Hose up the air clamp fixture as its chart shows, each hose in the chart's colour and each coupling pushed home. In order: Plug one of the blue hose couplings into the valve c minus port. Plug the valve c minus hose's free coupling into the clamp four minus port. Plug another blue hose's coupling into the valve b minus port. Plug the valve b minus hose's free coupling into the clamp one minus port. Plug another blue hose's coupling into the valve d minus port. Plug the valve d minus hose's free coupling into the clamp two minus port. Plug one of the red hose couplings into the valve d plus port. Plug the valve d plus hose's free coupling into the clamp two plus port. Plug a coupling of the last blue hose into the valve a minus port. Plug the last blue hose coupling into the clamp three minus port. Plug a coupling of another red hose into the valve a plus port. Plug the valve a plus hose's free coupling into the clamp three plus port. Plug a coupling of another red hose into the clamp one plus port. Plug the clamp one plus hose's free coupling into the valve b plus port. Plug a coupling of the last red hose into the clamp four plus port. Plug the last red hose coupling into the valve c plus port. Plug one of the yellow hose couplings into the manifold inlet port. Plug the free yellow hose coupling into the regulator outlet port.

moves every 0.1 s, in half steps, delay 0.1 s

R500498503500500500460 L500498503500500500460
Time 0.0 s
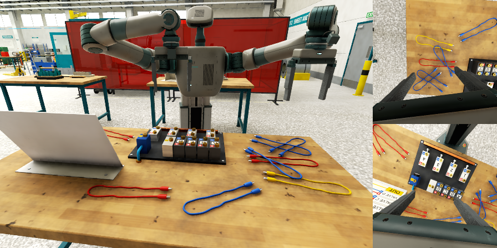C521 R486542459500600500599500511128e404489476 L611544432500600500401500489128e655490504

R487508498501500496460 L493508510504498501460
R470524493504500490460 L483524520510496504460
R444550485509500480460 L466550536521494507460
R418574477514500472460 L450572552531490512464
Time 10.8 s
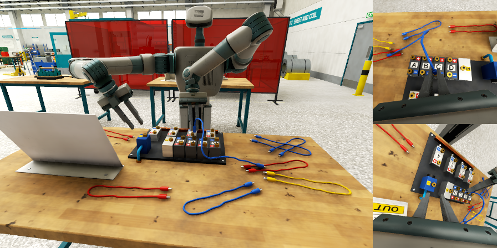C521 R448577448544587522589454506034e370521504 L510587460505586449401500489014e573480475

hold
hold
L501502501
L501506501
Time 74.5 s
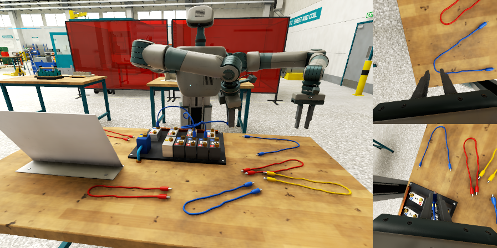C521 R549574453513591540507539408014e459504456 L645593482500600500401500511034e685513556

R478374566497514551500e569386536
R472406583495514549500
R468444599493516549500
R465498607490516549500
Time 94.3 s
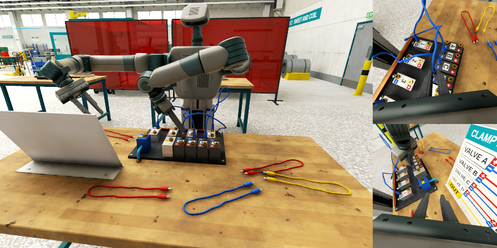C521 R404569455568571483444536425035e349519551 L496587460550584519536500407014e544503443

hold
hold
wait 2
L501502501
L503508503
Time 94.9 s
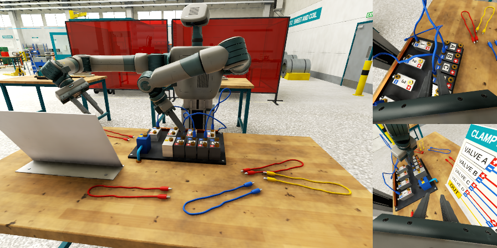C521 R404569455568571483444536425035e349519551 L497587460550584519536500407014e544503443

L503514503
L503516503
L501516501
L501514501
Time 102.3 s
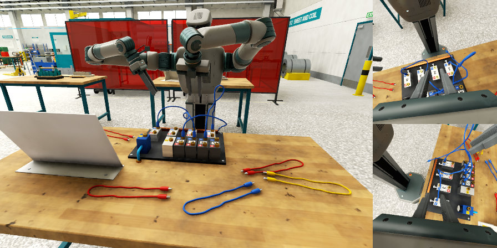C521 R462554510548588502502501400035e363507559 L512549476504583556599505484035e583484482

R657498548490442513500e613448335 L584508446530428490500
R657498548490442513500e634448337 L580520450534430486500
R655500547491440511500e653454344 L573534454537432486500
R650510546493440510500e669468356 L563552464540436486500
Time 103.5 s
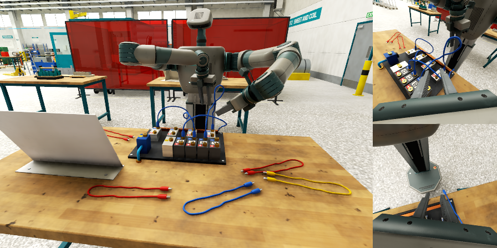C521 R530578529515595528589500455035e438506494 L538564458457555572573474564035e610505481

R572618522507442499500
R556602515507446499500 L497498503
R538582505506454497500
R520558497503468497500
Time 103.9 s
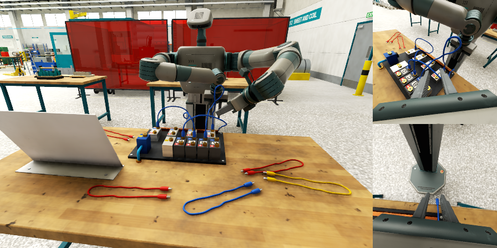C521 R544599533503593536599501489035e460524491 L538564458457555572573474564035e610505481

R507544493501480499500
R501528493
R499520493
hold
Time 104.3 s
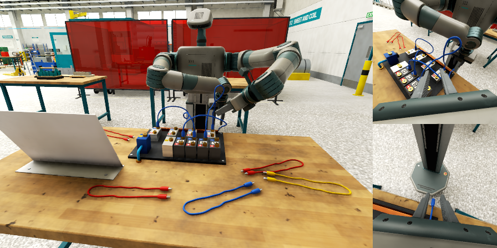C521 R546608532498592538600500504035e466531491 L538564458457555572573474564035e610505481

R499504499
hold
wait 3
R497498503 L496498504
L494498506
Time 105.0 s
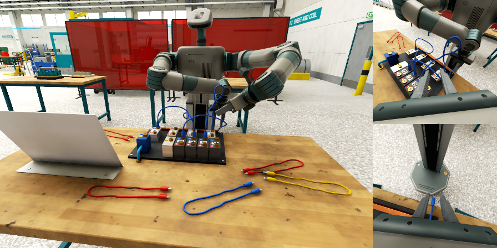C521 R546609531498593538600500504035e466532491 L538564458457555572573474564035e610505481

R496500501
hold
R497500503
hold
hold
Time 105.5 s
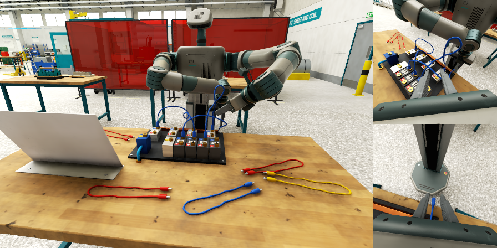C521 R546609531498593538600500504035e465532491 L538564458457555572573474564035e610505481

R499510496497500500500
R499522490496502499500
R499534487493504499500
R499540487493504499500
R499536490
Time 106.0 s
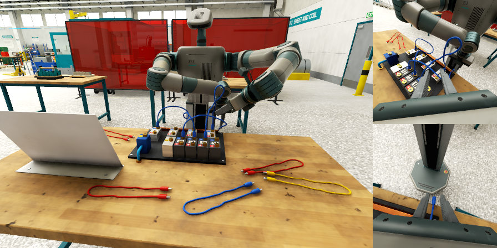C521 R546613530499593536600500503035e465533492 L538564458457555572573474564035e610505481

R499528493497502500500
R500516497
hold
hold
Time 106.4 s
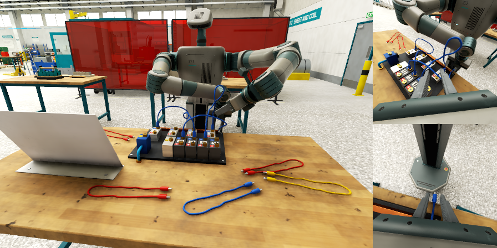C521 R546618528499594534600500502035e465536492 L538564458457555572573474564035e610505481

R497498503500500500466
R497498503
hold
hold
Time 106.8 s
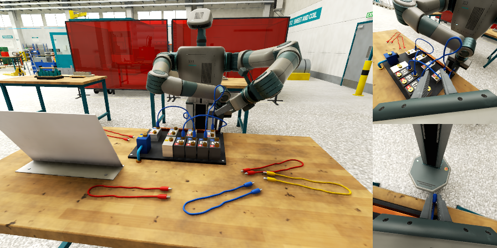C521 R546618528499594534600500502014e465536492 L538564458457555572573474564035e610505481

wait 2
R499484501
R499468501497502500500
R496440499493504504500
R492418497489508508500e510426493
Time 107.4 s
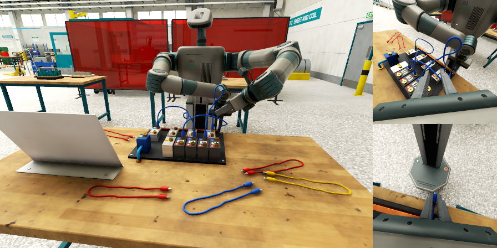C521 R546615528499594533600500501014e465535492 L538564458457555572573474564035e610505481

R486392491482512513500e514394492
R479376487476518518500e518372499
R473360481472520520500e514360506
R469354477469522520500e513352516
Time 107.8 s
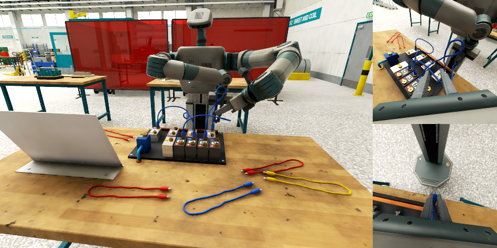C521 R544597526494597522599508493014e467518491 L538564458457555572573474563035e610505481

R468350476467522518500
R465350476467522518500
R463354474466522517500
R459362470466522517500
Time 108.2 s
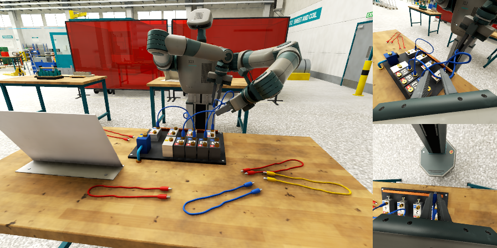C521 R538571521485599505596516477014e468492494 L538564458457555572573474563035e610506481

R447388460465522515500
R435422449463522514500e470412538
R424478440463522511500e466446525 L497498503
R421530437462522510500
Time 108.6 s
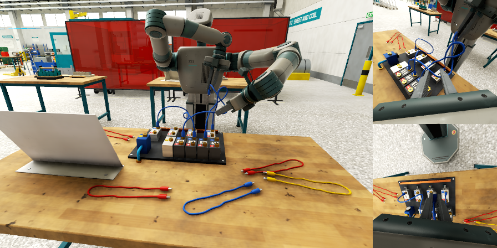C521 R529554513476596487591517461014e466473502 L538564459457555572573474564035e610506481

R426578441460522508500
R434608447460520508500
R444624457460518505500
R454626464462516504500
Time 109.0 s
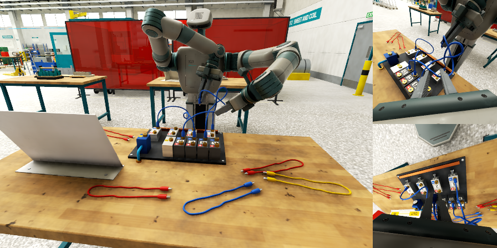C521 R517567503468589469584511446014e464472502 L537564458457555572573474564035e610506481

R463614474467514501500
R475598483476512501500
R485574493484506498500
R493552499492504500500e524538490
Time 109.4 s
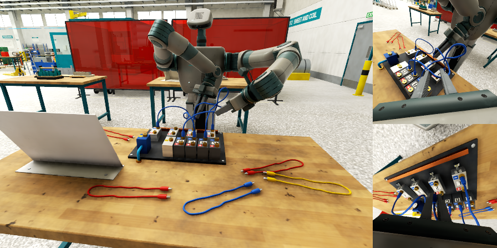C521 R511587498463582456579502438013e472483497 L538564458457555572573474564035e610505481

R497528503
hold
hold
hold
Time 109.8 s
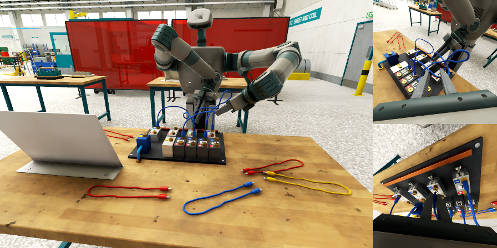C521 R511592498463581454578501437013e475488496 L538564459457555572573474564035e610505481

hold
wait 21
R497502503
R497508503497500500500
R497514503
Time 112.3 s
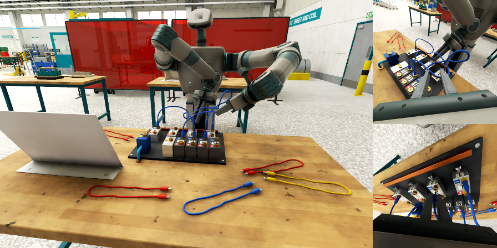C521 R511592498463581455578501437014e475488496 L537564458457555572573474564035e610506481

R497516503
R499516501
R499514501
hold
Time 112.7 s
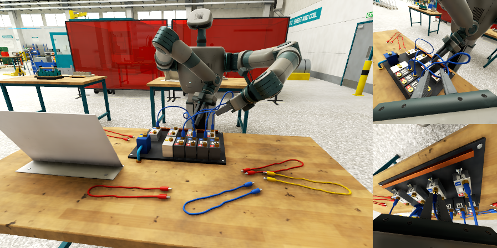C521 R510595498462580453578500437014e477490496 L537564459457555572573474564035e610506481

hold
R499510501
hold
hold
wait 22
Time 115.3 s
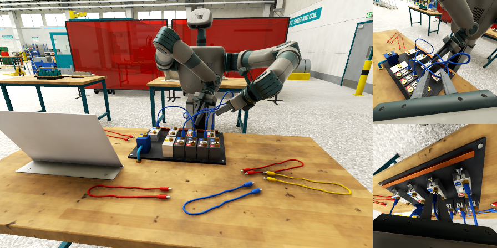C521 R510595498462579453578500437014e477491496 L537564459457555572573474564035e610506481

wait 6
R499504501
R499498501
R500492503
R500488503
R499486504
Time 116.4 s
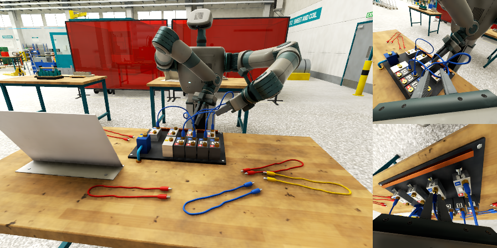C521 R511594498462580454578500437014e476490496 L537564458457555572573474564035e610506481

hold
R497496503
hold
hold
hold
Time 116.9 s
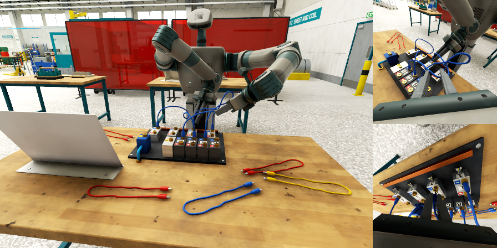C521 R511593498463580454578500437014e476489496 L537564458457555572573474564035e610505481

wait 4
R500504503501500499500
R500508503503500497500
R500512503503500497500
R497514503
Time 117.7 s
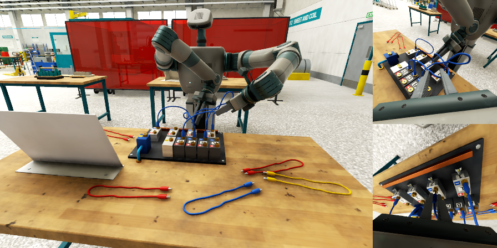C521 R511594498463581455578500437014e476490496 L538564459457555572573474564035e610505481

hold
hold
hold
hold
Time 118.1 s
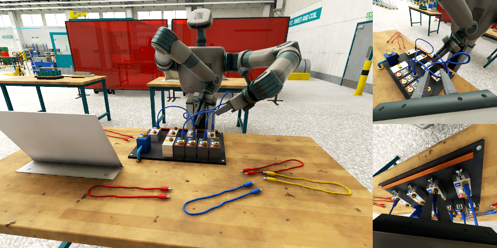C521 R511595498463581455578500437013e475491495 L538564459457555572573474564035e610506481

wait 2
R499506501
R499512501
R499518501
R499522501
R499524501
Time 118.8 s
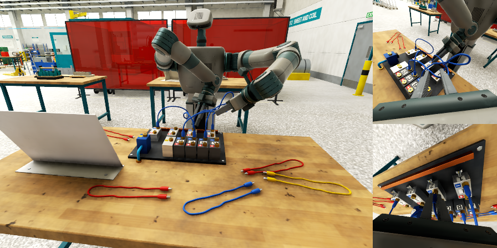C521 R511597498463581455578500437013e476492495 L537564459457555572573474564035e610506481

R499526501
hold
R499518501
hold
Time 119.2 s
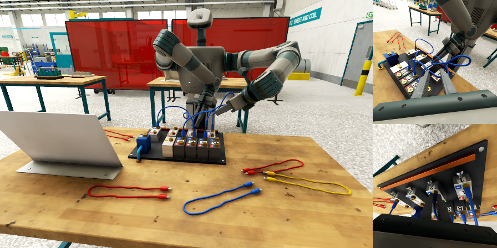C521 R511598498462580454578500437014e477494495 L537564459457555572573474564035e610506481

hold
R499508501 L504486490497494503500
R499498501504500496510 L514472477494490506500
R499498501504500496509 L530460456491482508500
R500492503 L544458440489476511500
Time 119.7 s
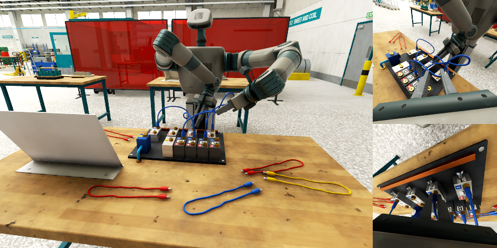C521 R511598498463581454578500437024e477494495 L538562457454555570571476566035e611505482

R507478513 L559466423486470514500
R514460523 L569480410483468514500
R525438534 L571492404483468514500
R531420543499500499500 L567500409484470513500
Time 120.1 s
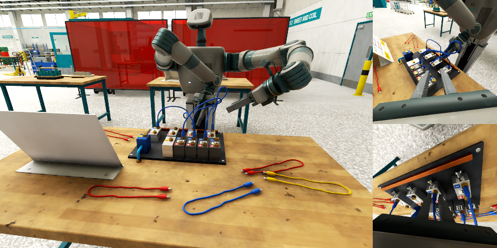C521 R512595499464582455578500437023e476492495 L548556444440556557561486578035e619505484

R535406547497502491500e513434524 L556506425489476511500
R534400543496506484512e497428525 L540506447491482508500
R521404516492512472500 L520506472494488506500
R504410482489518463500
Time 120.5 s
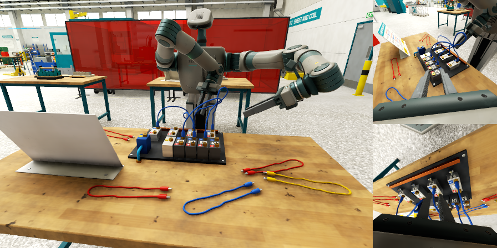C521 R518580506467583454577496436035e479481499 L558557430428555543549496587035e622509485

R481418438489522455500 L499500499
R463424402489522452500
R446430382491524450500
R436438381492524449500e289520531
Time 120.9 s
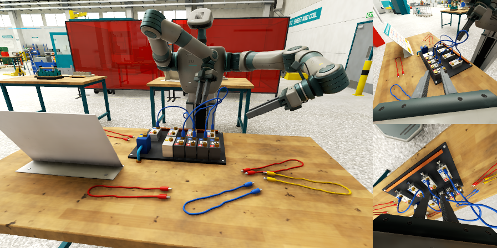C521 R517566498482586452565474429035e457473501 L559557428426554540547498588035e622510485

R416454400495524449500
R396474423495522449500e280554565
R376494451498522449500e280566587
R363508469500522452500e286578607
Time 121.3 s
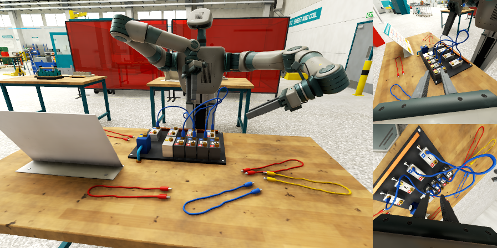C521 R504557480501587451544455422035e421478509 L560557427426554540547498588035e623510485

R357514480502520453500e295592628
R354520486505520453500e314600647
R353522487506520452500e332602666
R349524489509522452500
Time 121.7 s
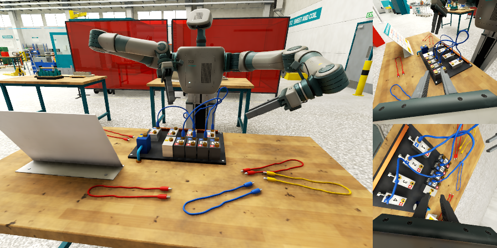C521 R480560475520584450519447418035e385492530 L559557428426554540547498588035e623510485

R352530497512522449500
R360540512515520449500
R375558533516520451500
R393574557517520452500
